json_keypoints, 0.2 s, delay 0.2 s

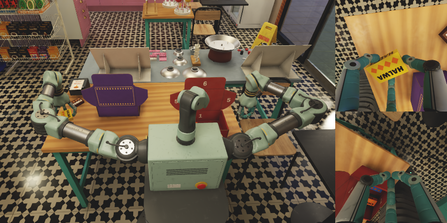R 384 -378 135, 0 0 -100, -100 0 0, 4, tips 0 -10 147, 9 5 146, -8 5 147. L 438 616 126, 0 1 -100, 91 41 1, 58, tips 0 36 146, 33 -18 146, -33 -18 146. Base. Camera -504 97 985, 74 -4 -67, -5 -100 1
{"right": {"points": [383.7, -378.3, 254.7, 395.4, -378.3, 134.7, 371.8, -378.3, 134.8], "thumb": [0.0, -10.2, 146.9], "index": [8.6, 5.1, 146.4], "middle": [-8.1, 4.6, 146.7]}, "left": {"points": [437.2, 614.5, 245.7, 473.4, 631.6, 126.0, 402.1, 599.4, 125.4], "thumb": [0.0, 36.1, 145.9], "index": [33.4, -18.3, 146.4], "middle": [-32.6, -17.8, 146.2]}, "base": [0.0, 0.0, 0.000]}

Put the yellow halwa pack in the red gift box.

{"right": {"points": [384.0, -378.2, 254.7, 395.6, -378.0, 134.7, 371.9, -378.0, 134.7], "thumb": [0.0, -10.4, 147.1], "index": [8.8, 5.4, 146.6], "middle": [-8.5, 4.9, 147.1]}, "left": {"points": [433.8, 492.1, 251.3, 462.3, 505.3, 131.2, 404.6, 478.8, 131.4], "thumb": [0.0, 30.5, 144.7], "index": [21.2, -12.6, 143.4], "middle": [-21.0, -13.0, 143.3]}}
